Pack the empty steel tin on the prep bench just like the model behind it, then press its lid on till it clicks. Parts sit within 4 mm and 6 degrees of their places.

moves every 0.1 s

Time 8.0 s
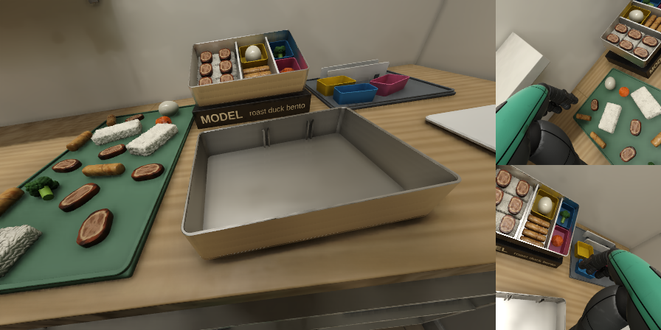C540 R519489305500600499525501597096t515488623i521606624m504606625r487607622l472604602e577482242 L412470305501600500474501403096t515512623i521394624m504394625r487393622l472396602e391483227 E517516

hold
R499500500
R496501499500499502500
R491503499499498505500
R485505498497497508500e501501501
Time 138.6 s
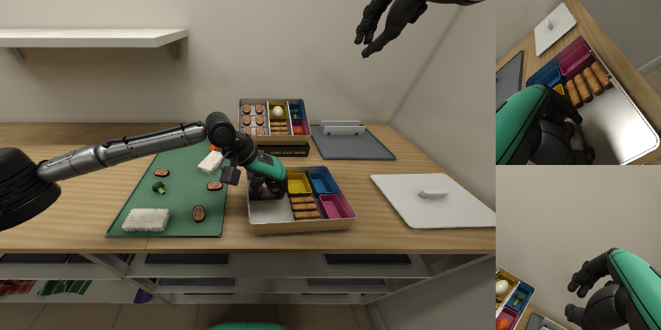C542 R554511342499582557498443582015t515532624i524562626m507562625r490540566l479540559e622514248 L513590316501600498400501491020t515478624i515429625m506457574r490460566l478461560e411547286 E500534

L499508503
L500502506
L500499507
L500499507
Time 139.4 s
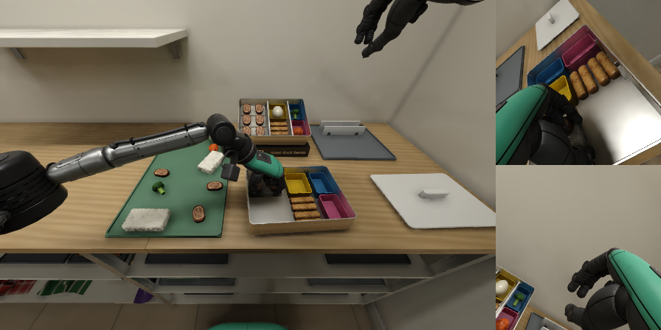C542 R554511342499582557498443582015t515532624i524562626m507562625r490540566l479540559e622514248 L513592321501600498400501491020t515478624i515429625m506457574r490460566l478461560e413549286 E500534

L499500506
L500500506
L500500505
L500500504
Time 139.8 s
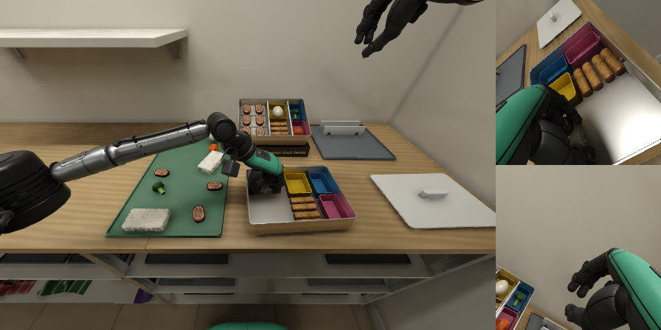C542 R554511342499582557498443582015t515532624i524562626m507562625r490540566l479540559e622514248 L512592324501600498400501491020t515478624i515428625m506457574r490460566l478461560e414549287 E500534

hold
Lt499500500
L500500499i500501500
L500500497
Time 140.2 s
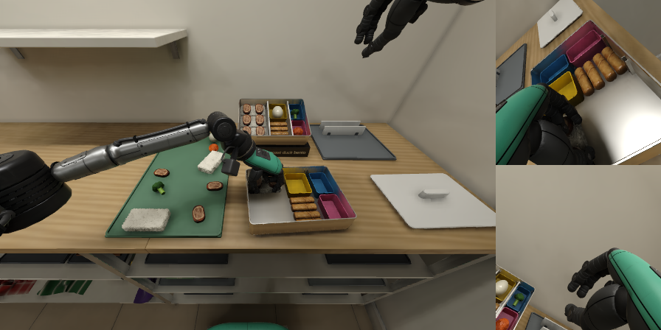C542 R554511342499582557498443582015t515532624i524562626m507562625r490540566l479540559e622514248 L512592324501600499400501491020t515478624i515428625m506457574r490460566l478461560e414549287 E500534

hold
hold
hold
L500494500
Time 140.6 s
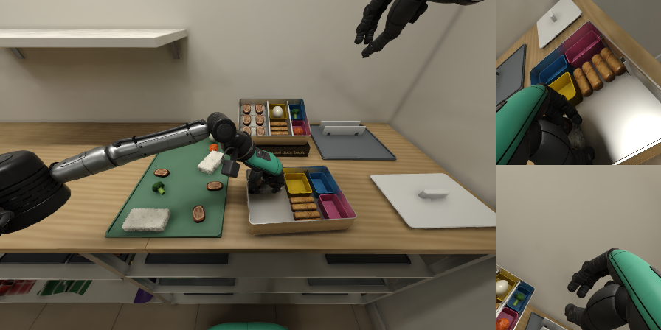C542 R554511342499582557498443582015t515532624i524562626m507562625r490540566l479540559e622514248 L512592324501600498400501491020t515478624i515429625m506457574r490460566l478461560e414549287 E500534

L500488500
L500481499
L500477499
L500476499500500501500e501486503
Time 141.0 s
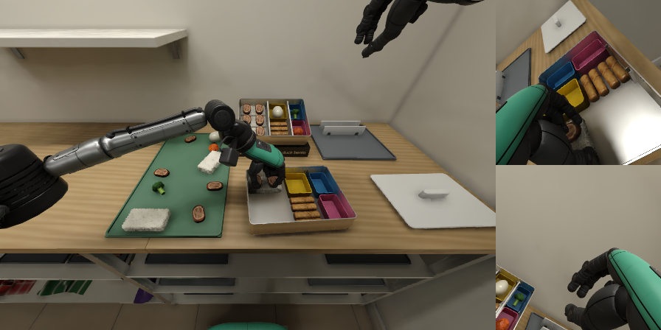C542 R554511342499582557498443582015t515532624i524562626m507562625r490540566l479540559e622514248 L512584323501600499400501491020t515478624i515429625m506457574r490460566l478461560e414546287 E500534

L500477500500499501500t500502500i500497500
L500479500500495501500t500508500i500492500
L500481499500489500500t500513500i500487500
L500478499501484500500t500515500i500486500
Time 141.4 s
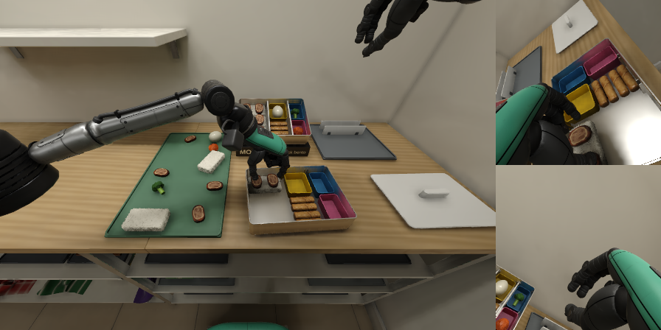C543 R554511342499582557498443582015t515532624i524562626m507562625r490540566l479540559e622514248 L512575323500600499402500481034t514487625i515419626m506457574r490460566l478461560e413541288 E500534

L499474500501479500500
L498468501500476500500
L497466502500473499500e497474498
L494465505500472500500e497471497
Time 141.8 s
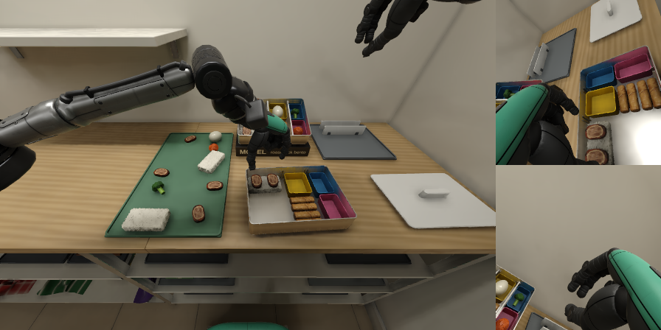C543 R554510342499582557498443582015t515532624i524562626m507562625r490540566l479540559e622514248 L512562324501600500415501448045t515495624i515412626m506457574r490460566l478461560e412532287 E500534

L489468508500472500500
L483473513500472500500
L478480517500472500500
L474488520500472500500
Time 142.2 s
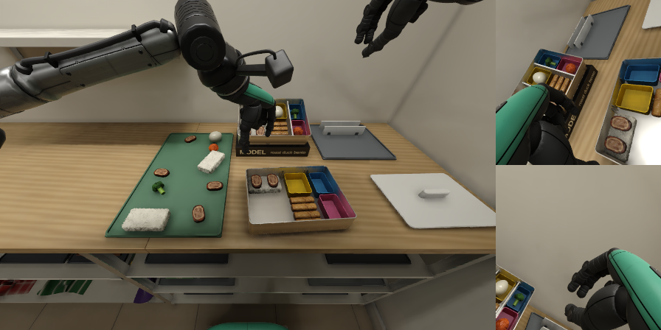C542 R554511342499582557498443582015t515532624i524562626m507562625r490540566l479540559e622514248 L504552330501600500442500419046t515495624i515412626m506457574r490460566l478461560e410524285 E500534

L472495521500472500500
L472498522500472500500
L472499522500472500500e498492497
L472499522500472500500e500491498
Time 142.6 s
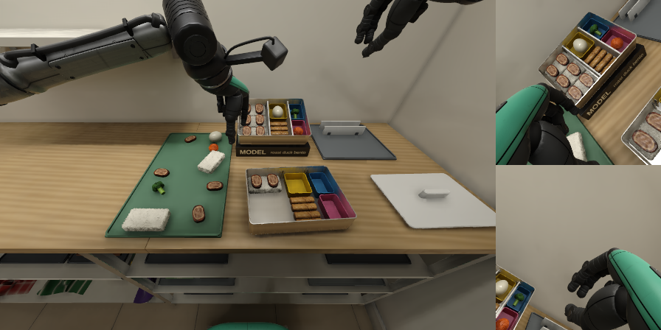C543 R554511342499582557498443582015t515532624i524562626m507562625r490540566l479540559e622514248 L492551338501600500478500402046t515495624i515412626m506457574r490460566l478461560e408521284 E500534

L471500522500472501500
L471500522500472501500
L472499522501472500500
L472501522501472500500
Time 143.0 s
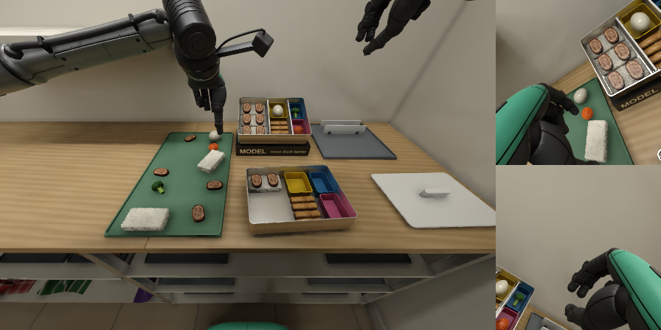C543 R554510341499582557498443582015t515532624i524562626m507562625r490540566l479540559e622513248 L480551347502600500518500402046t515495624i515412626m506457574r490460566l478461560e409519283 E500534

L473505521500472500500
L475511520500472501500e510499505
L478519518500472501500e511502506
L483526513500472500500e513507508
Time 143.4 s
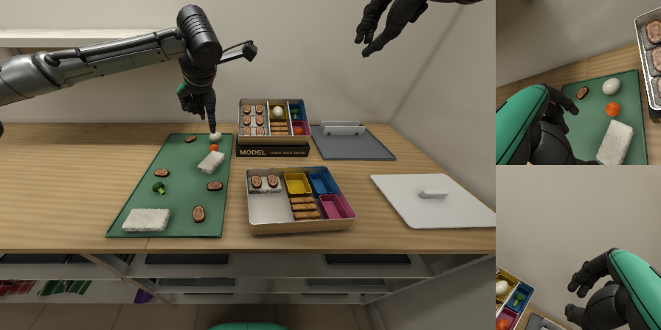C542 R554511342499582557498443582015t515532624i524562626m507562625r490540566l479540559e622514248 L470557355501600500556500417046t515495624i515412626m506457574r490460566l478461560e413520286 E500534

L489533508500472500500e516511510
L494533505500473500500
L497534503500474500500
L499530501500476500500
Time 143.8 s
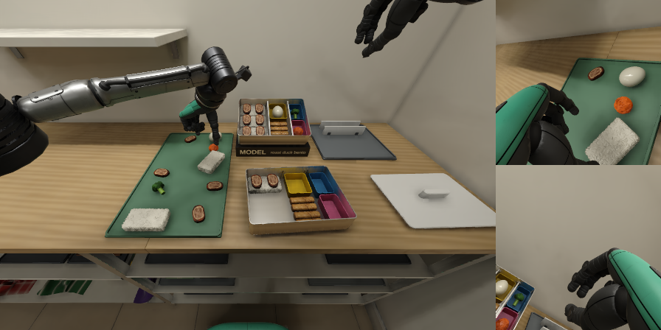C543 R554511342499582557498443582015t515532624i524562626m507562625r490540566l479540559e622514248 L468571357501600500583499444046t515495624i515412626m506457574r490460566l478461560e420525290 E500534

L500526500500479500500e518507507
L500520499500484500500e515500505
L500514499500489500500e510499503
L500507500500494500500
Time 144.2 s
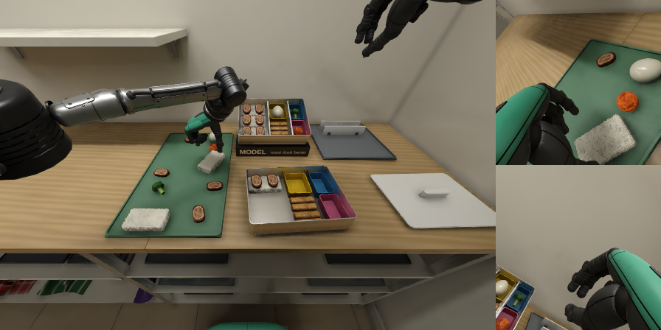C543 R554511342499582557498443582015t515532624i524562626m507562625r490540566l479540559e622514248 L468579357501600500593499463046t515495624i515412626m506457574r490460566l478461560e426527292 E500534

L500502500
hold
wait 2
L501508500
L501518500
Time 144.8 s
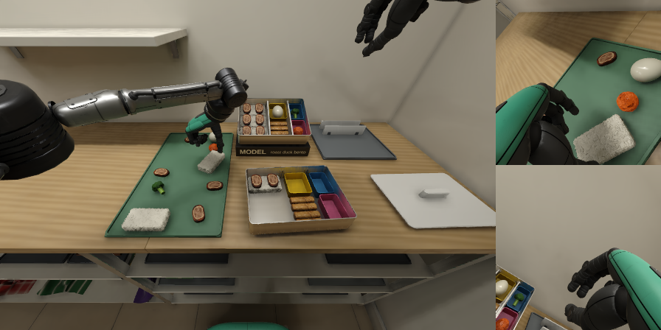C543 R554510342499582557498443582015t515532624i524562626m507562625r490540566l479540559e622514248 L468580357501600500593499463046t515495624i515412626m506457574r490460566l478461560e427527292 E500534

L501527500500501501500
L501528500
L501524500
L500517500501501500500
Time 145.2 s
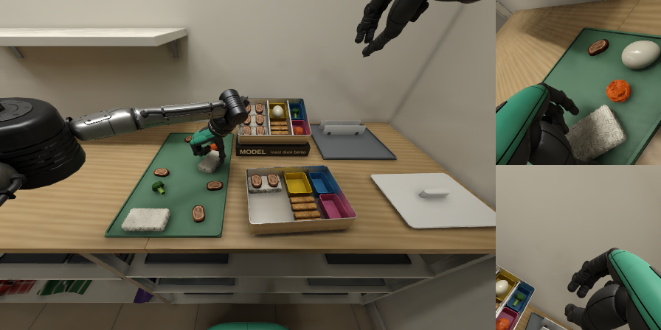C543 R554510341499582557498443582015t515532624i524562626m507562625r490540566l479540559e622514248 L468591357500600500593500463046t515495624i515412626m506457574r490460566l478461560e427533293 E500534

L500509499
hold
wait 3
Lt500497500i500502500
Lt500495500i500504500
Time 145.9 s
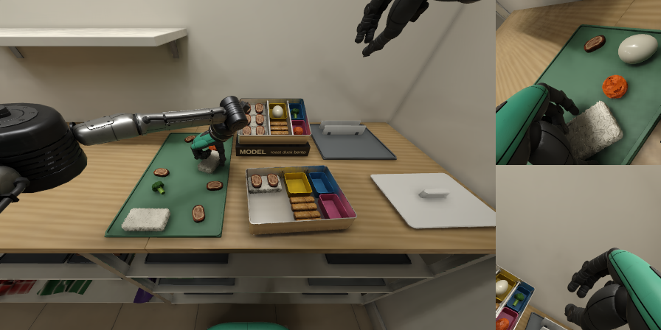C543 R554510342499582557498443582015t515532624i524562626m507562625r490540566l479540559e622514248 L468593357500600501592501462044t515494624i515413626m506457574r490460566l478461560e427534293 E500534

Li500504500
Lt500496500i500504500
Lt500496500i500504500
Li500504500
Lt500497500i500505500
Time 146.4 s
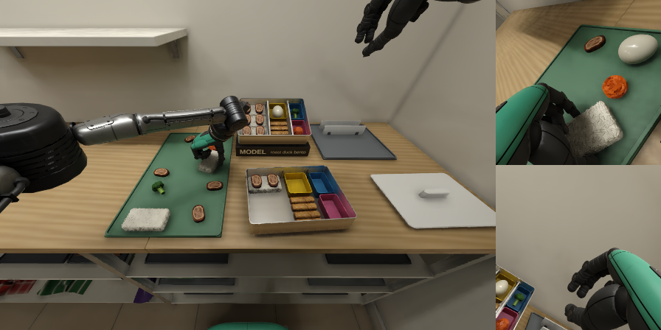C543 R554510342499582557498443582015t515532624i524562626m507562625r490540566l479540559e622514248 L468593357500600501592501462035t514488624i515419626m506457574r490460566l478461560e427534293 E500534

Lt501497500i500505500
Lt501496500i500500499
Lt500498500i500503500m500500499r500500499l501500499
Lt500497500i500504500m500500497r500500497l501499498
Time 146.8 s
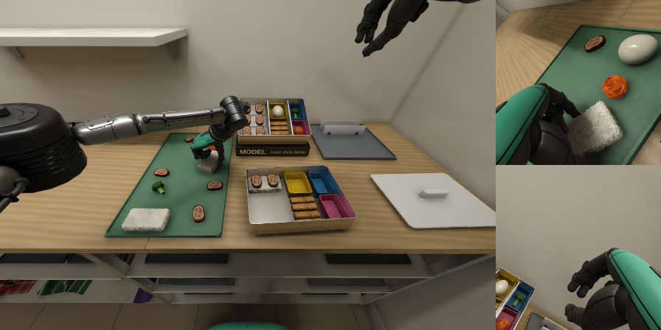C543 R554510342499582557498443582015t515532624i524562626m507562625r490540566l479540559e622514248 L468593357500600501592500462033t515487625i515420625m506457574r490460566l479461559e427534293 E500534

Li501506500l501500497
Lt500496500m500500497r500500497
Lt500495499i501505499m500500497r500499497l500500498
Ll500499498
L500498500m500500498
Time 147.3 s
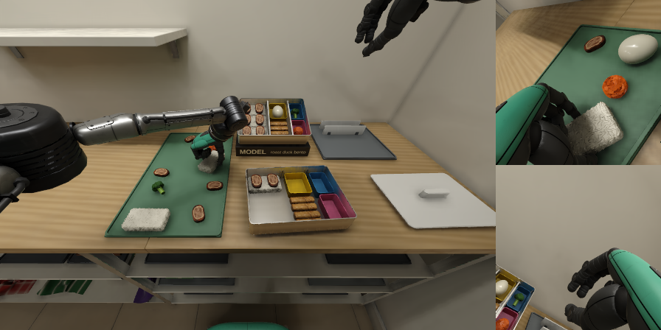C543 R554510342499582557498443582015t515532624i524562626m507562625r490540566l479540559e622514248 L468593357500600501592500462032t515486624i516422625m506456569r490459562l479461556e427534293 E500534

L500493500
L500487500
L500479500e501488500
L500473500499500499500e500485499
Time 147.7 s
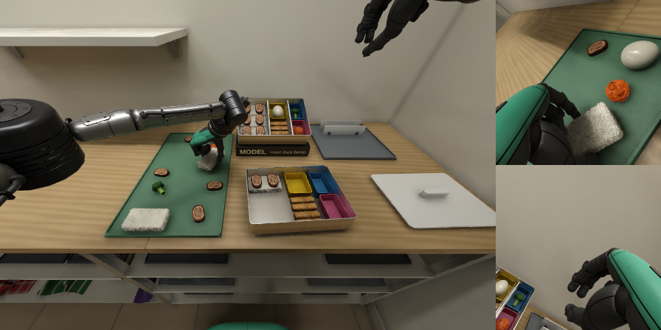C543 R554510342499582557498443582015t515532624i524562626m507562625r490540566l479540559e622514248 L468589357500600501592500462031t515486624i516423625m506457568r490459561l479460555e427532293 E500534

L500471500e500485499
L500473499
L505476494500505500500
L512480488500511500500e494484496
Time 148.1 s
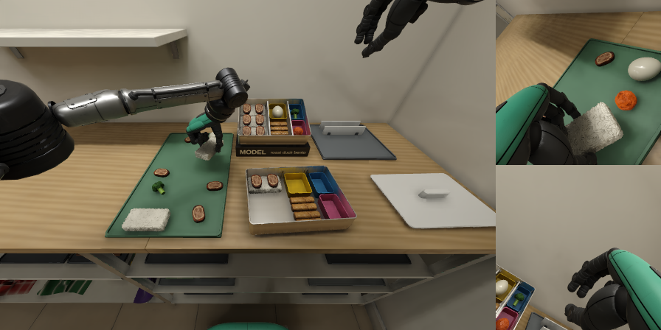C543 R554511342499582557498443582015t515532624i524562626m507562625r490540566l479540559e622514248 L469578356501600500592499460031t515485624i516423625m506457568r490459561l479460555e426526292 E500534

L522486477500517500500e493481495
L531491467500521500500e493485495
L538495459500525500500e494490496
L541498456499528500500e497495498
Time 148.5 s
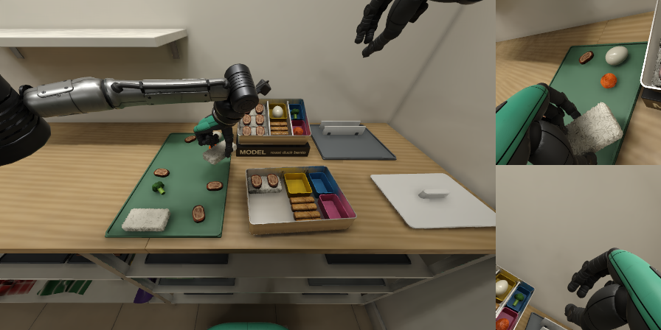C542 R554511342499582557498443582015t515532624i524562626m507562625r490540566l479540559e622514248 L481574345501600501576500435030t515485624i516423625m506457568r490459561l479460555e424520290 E500534

L543499455499529500500e500495499
L544499454499529499500e506497501
L543499454499528499500e507495501
L541501455499528500500
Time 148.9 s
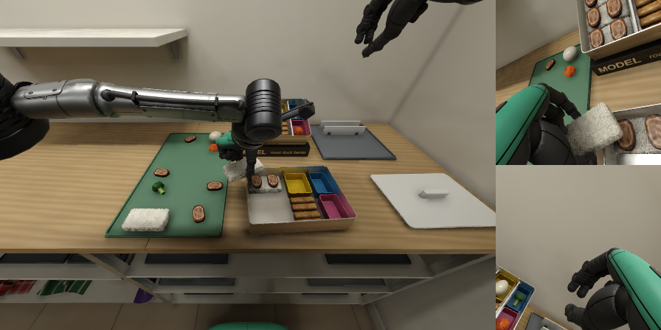C542 R554511342499582557498443582015t515532624i524562626m507562625r490540566l479540559e622514248 L499574326501600499544499410030t515485624i516423625m506457568r490459561l479460555e425519291 E500534

L538502461500525500500
L531507467500522499500
L522510477499517499500
L514512486499512499500
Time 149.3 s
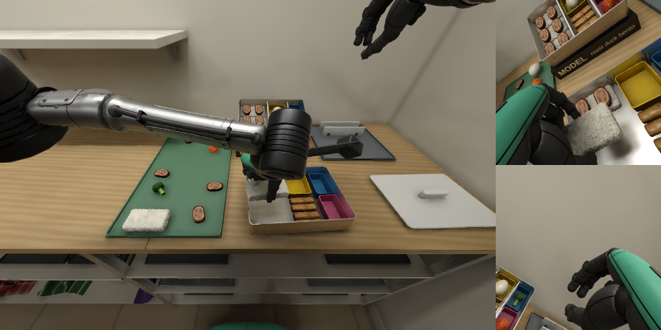C542 R554511342499582557498443582015t515532624i524562626m507562625r490540566l479540559e622514248 L512577313501600499514499401030t515485624i516423625m506457568r490459561l479460555e430520292 E500534

L506509493500506500500
L501503498500502500500
hold
L500499500
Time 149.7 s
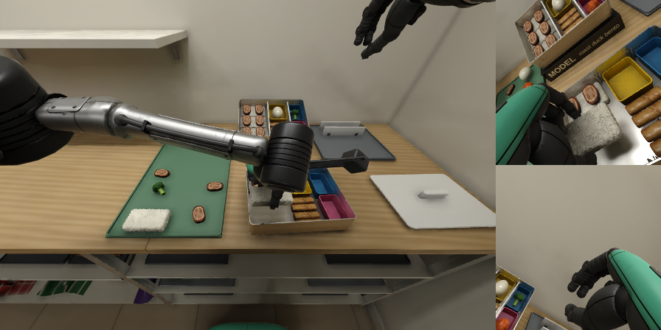C542 R554511342499582557498443582015t515532624i524562626m507562625r490540566l479540559e622514248 L514579311501600499508499400030t515485624i516423625m506457568r490459561l479460555e430521292 E500534

L500501500
L500509500
L500519500501500500500e502506502
L500528499e503510503
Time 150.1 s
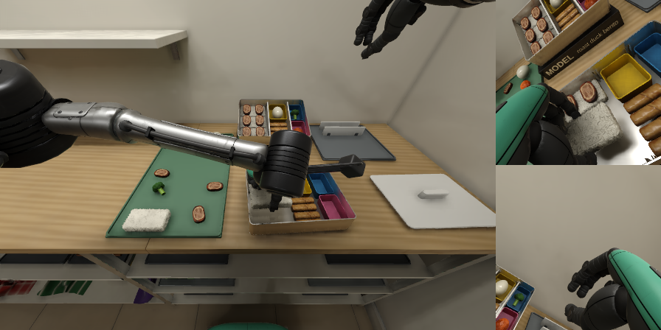C542 R554511342499582557498443582015t515532624i524562626m507562625r490540566l479540559e622514248 L514583311501600499508499400030t515485624i516423625m506457568r490459561l479460555e431522293 E500534

L500530499e504512503
L500525499501500499500e503511502
L500518499i500503500
L499509499t500499500i500501500
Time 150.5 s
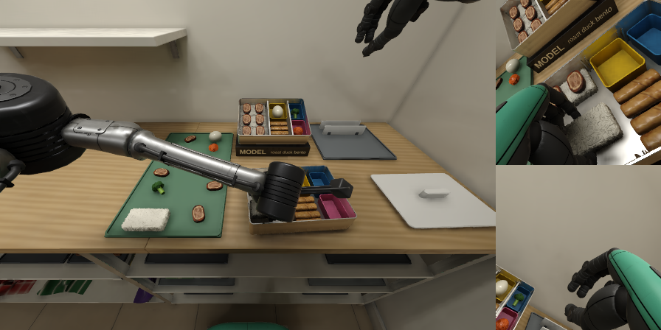C543 R554510342499582557498443582015t515532624i524562626m507562625r490540566l479540559e622514248 L514593311501600501508501400030t515485624i516423625m506457568r490459561l479460555e432526294 E500534

Lt500501500i500499500
Lt500502500i500499500
Lt500502500i500498500
Lt500503500i500497500
Lt500505500i500494500m500500501r500500501l500500501
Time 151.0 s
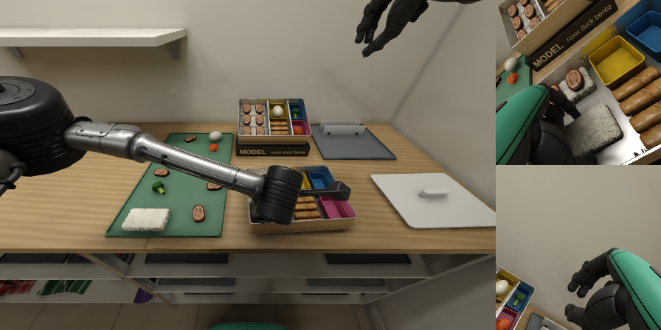C543 R554511342499582557498443582015t515532624i524562626m507562625r490540566l479540559e622514248 L513594311502600501508501400034t515488624i515421625m506457568r490459561l479460555e432526294 E500534

L500500500m500500503r500500502l500500502
Li500496500m500500504l500501503
Lm500500504r500500502
Lm500500503r500500502l500500502
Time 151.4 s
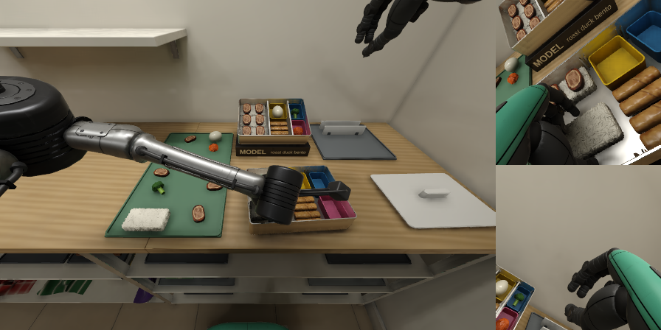C543 R554511342499582557498443582015t515532624i524562626m507562625r490540566l479540559e622514248 L513594311502600501508501400041t515492624i515415625m506457572r490459563l478461558e432527294 E500534

Lr500500502l501500501
Ll501500501
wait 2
L500493500r500500501
L500486500
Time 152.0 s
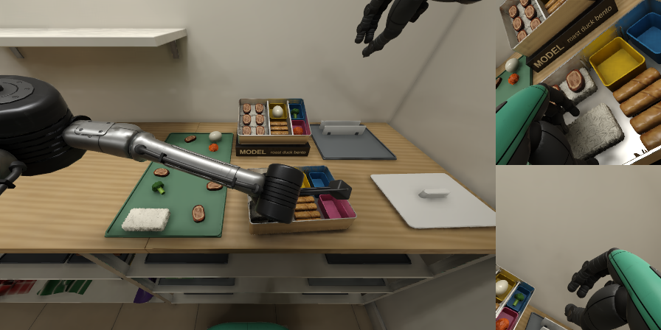C543 R554511342499582557498443582015t515532624i524562626m507562625r490540566l479540559e622514248 L514592311502600501508501400041t515492624i515415625m506457574r490459566l479461559e432526294 E500534

L500478500
L500473499
L500471499
L498473500499500501500t500496500i499503500e497486497
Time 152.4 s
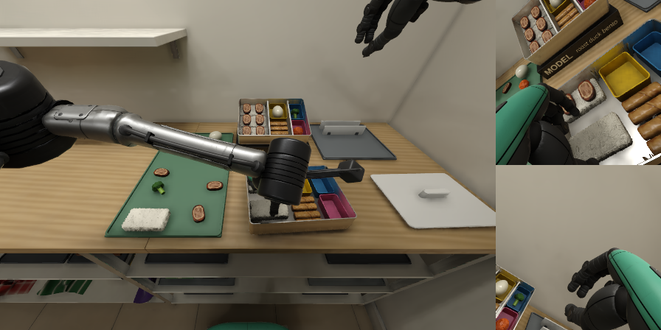C543 R554510342499582557498443582015t515532624i524562626m507562625r490540566l479540559e622514248 L514581311502600501508500400041t515492624i515415625m506457574r490459566l479461559e431522293 E500534

Re500498499 L492477503499501501500t500494500i499506500e491486495
L484481507499502502500
L471485512500503502500t500496500i500505500
L459492516500504503500t500496500i500504500
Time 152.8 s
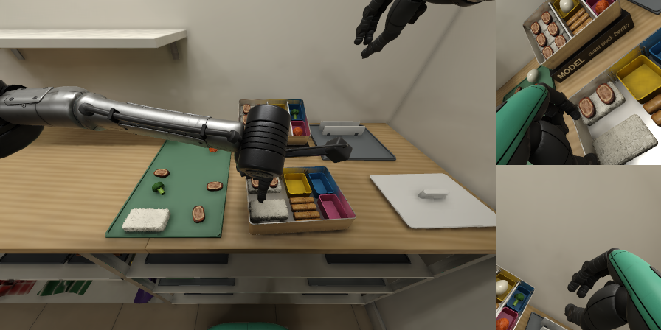C542 R554511342499582557498443582015t515532624i524562626m507562625r490540566l479540559e622513248 L505575314499600500505500400032t515486624i515422625m506457574r490459566l479461559e423518290 E500534

L450495521500505504500
L445498524500505504500i501503500e451503475
L442499524500505504500t501497500i501505500m500500498r500500498l500500498e450505470
L442499524500506505500t500500501i500501500m500500501r500501500l500500501e455505468
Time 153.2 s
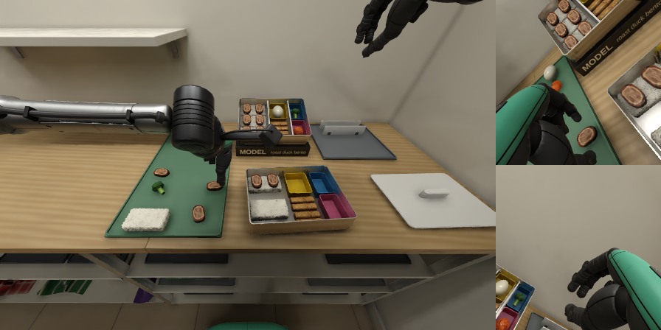C543 R554511342499582557498443582015t515532624i524562626m507562625r490540566l479540559e622513248 L482573323494600500497499400026t515483624i515426625m506457573r490459565l479461559e403520280 E500534

L442499524501506505500t500499500i500498500m500500501l500500501
L442499524501505505500r500500501l500500501
L442500523500505504500
L443499524500506504500
